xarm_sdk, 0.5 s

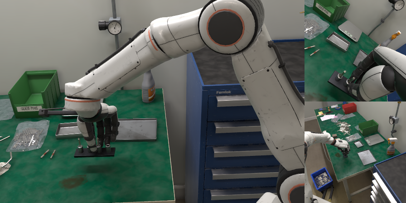R 680 91 93, 3 -3 -100, 70 -71 4, 0, tips 23 56 176, 29 76 178, 5 79 177, -18 78 173, -40 75 155. Camera -73 575 713, 62 -62 -47, -72 -69 -4
arm.set_servo_cartesian([680.2, 91.0, 92.7, 177.4, 0.0, 44.4])
arm.set_gripper_position(3)
arm.move_thumb(23.2, 55.5, 176.1)
arm.move_index(29.4, 75.8, 178.3)
arm.move_middle(5.3, 78.8, 177.0)
arm.move_ring(-18.1, 77.7, 172.8)
arm.move_little(-39.5, 74.7, 155.1)

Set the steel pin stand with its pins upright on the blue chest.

arm.set_servo_cartesian([680.3, 91.0, 102.6, 177.5, 0.1, 44.4])
arm.set_gripper_position(0)
arm.move_thumb(23.8, 73.3, 169.9)
arm.move_index(28.7, 64.3, 174.0)
arm.move_middle(5.6, 76.1, 176.0)
arm.move_ring(-17.8, 75.1, 171.8)
arm.move_little(-39.5, 74.6, 155.1)
